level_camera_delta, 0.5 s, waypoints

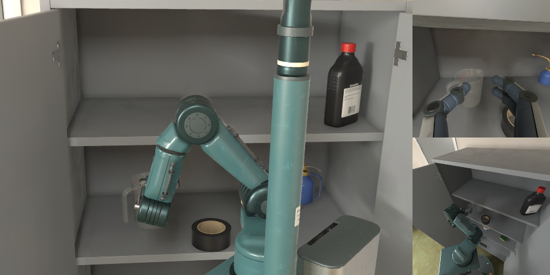R -109 547 1310, -1 6 100, 100 -8 1, 29, tips 0 -23 122, 10 21 123, -10 21 123. Camera 786, 1 32 95, 100 -2 0

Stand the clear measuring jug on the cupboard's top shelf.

R431656557504438511501t500500500i500500500m500500500
